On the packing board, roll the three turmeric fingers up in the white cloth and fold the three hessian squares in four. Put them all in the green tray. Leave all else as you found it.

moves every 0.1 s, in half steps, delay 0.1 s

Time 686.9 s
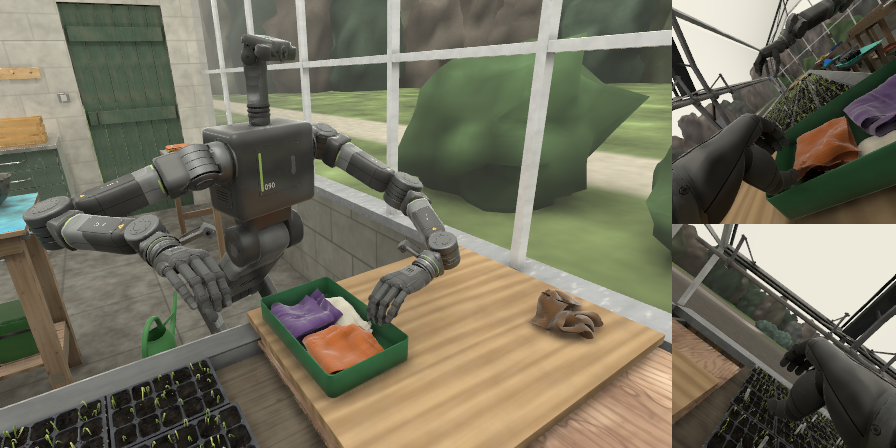C521 R453589391548572449549430448054t515512625i521582625m504582625r488582622l472584610e346573457 L523629443458583465564555553046t515484624i521422626m504422625r487422622l472420609e554589548

R583496496503496504500 L544436548493468505500
R580496494502496502500 L542436549493468505500l500497500
R575498496502498502500 L540440547495468505500
R570498503503498504500 L535450546495468505500
R563502512 L530460541494468503500
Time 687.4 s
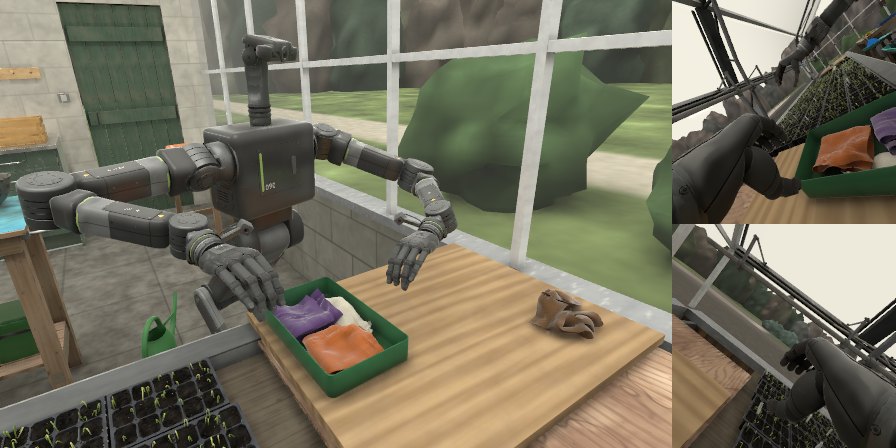C521 R474589390548574453553433448055t515512625i521582625m504582625r488583622l472584610e366544437 L535613455468579449543561567060t515491624i521416626m504416625r487415622l473413609e565582573

R554502516 L523472536496468501500
R548502517 L519474533496468501500
R546504517502498502500 L519476533496468499500
R546504517 L518478531496468499500
R547504519 L519476533496468501500
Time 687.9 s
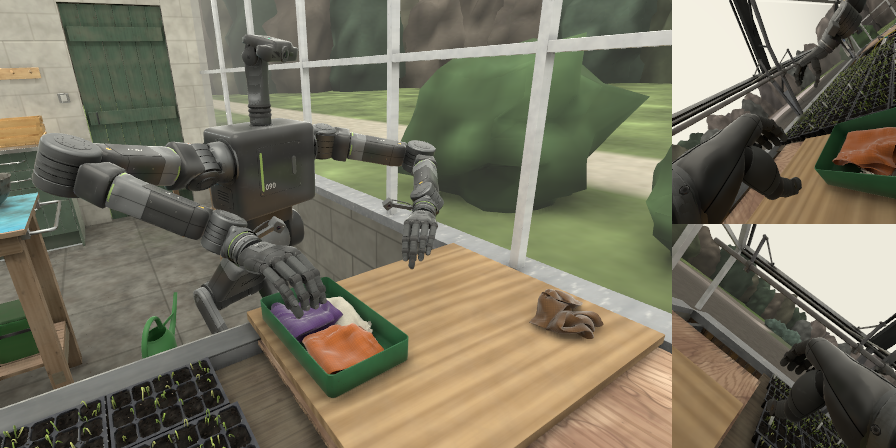C521 R489591394547576455555435448055t515512625i521582625m504582625r488583622l472584610e383535430 L542606464485577438521564574060t515491624i521416626m504416625r487415622l473413609e570566586

R547504519 L521476533496468501500
R546504517500500502500 L523478532498466498500
R546504517 L523478532498466498500
R546504517502500502500 L521478533498468498500
R547504519 L519478533498468500500
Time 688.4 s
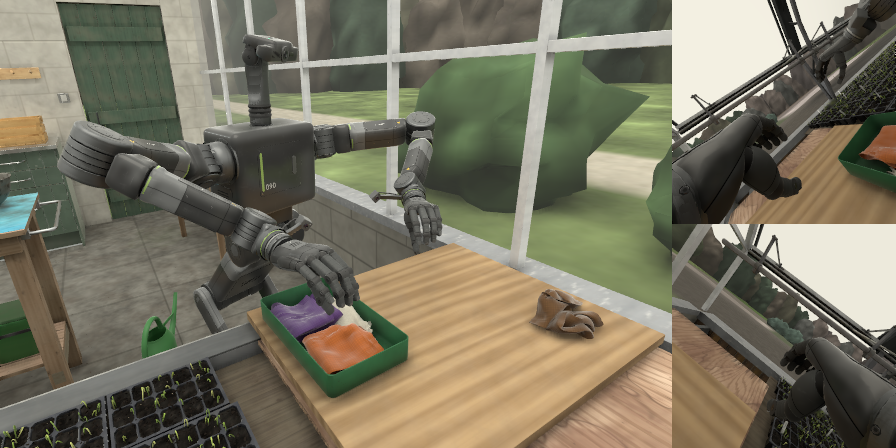C521 R502592398547577456556436447055t515512625i521582625m504582625r488583622l472584610e399531427 L549600472505575434497567575060t515491624i521416626m504416625r487415622l473413609e570548590

R547504519 L519478533496466501500
R544504518500500502500 L520478531496466499500
R546504517 L520476531498466498500
R546504517 L518478531498468498500
R546504517500500502500 L518478531496468499500
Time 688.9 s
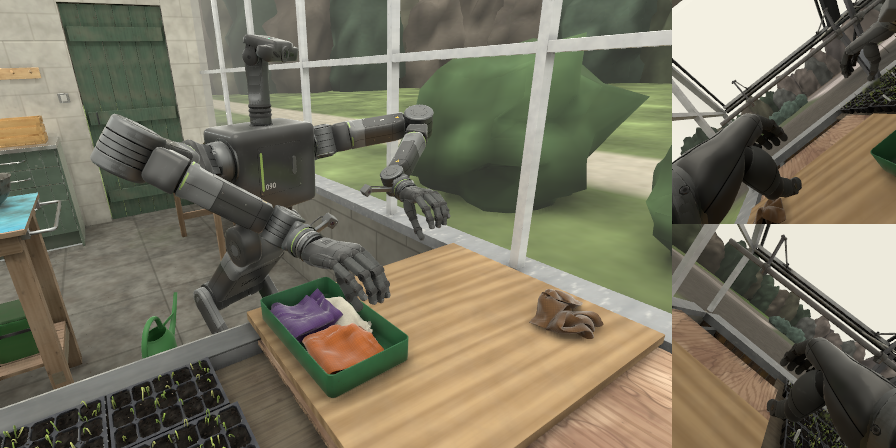C521 R515594403546578457557437447055t515512625i521582625m504582625r488583622l472584610e415530427 L555594481526573437474569568060t515491624i521416626m504416625r487415622l473413609e569545593

R544504518502500502500 L520476529496468499500
R544502518 L518478529498468500500
R533502514 L512482522498474500500
R520502508 L507488515498484498500
R509498504500500500500 L503494507500492498500
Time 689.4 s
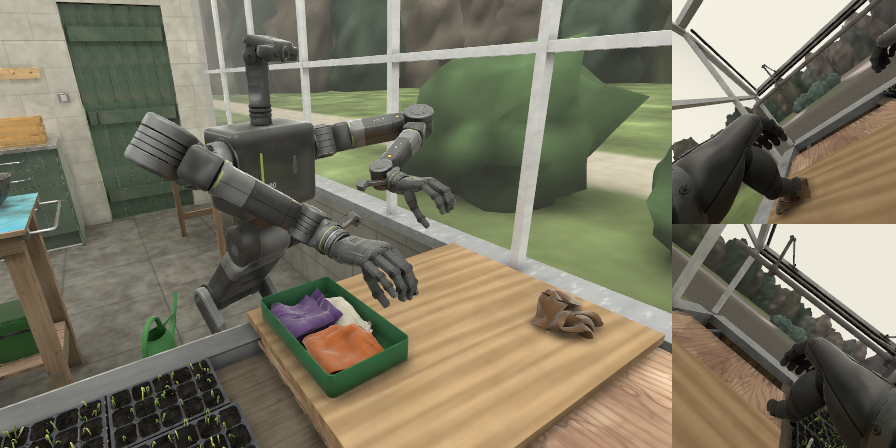C521 R526596407545579458557438446055t515512625i521582625m504582625r488583622l472584610e426530428 L561589488542571444457571556060t515491624i521416626m504416625r487415622l473413609e569545592

hold
hold
hold
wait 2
R494498501 L498496500
hold
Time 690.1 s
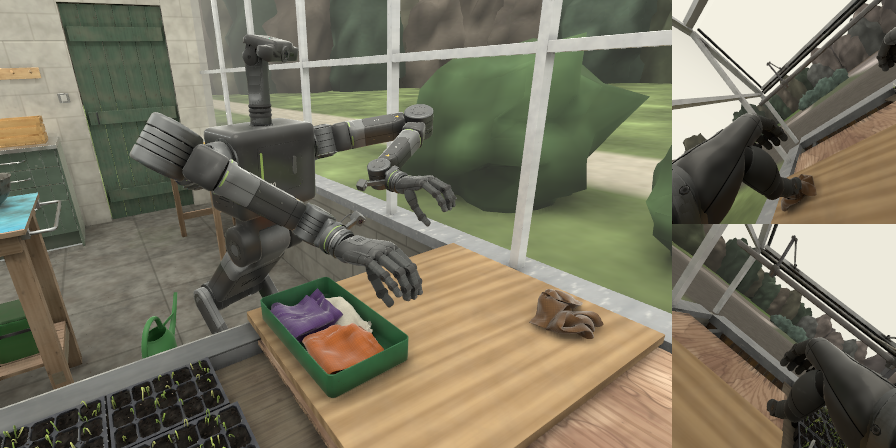C521 R527596407545579458557438446055t515512625i521582625m504582625r488583622l472584610e426530428 L561589488544571445456571556060t515491624i521416626m504416625r487415622l473413609e569545592

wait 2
L498498500
R496498499500502500500 B500500501
R491498498 B500500503
R487496496500502500500 B500500505
R485496495500502500500 B501500506
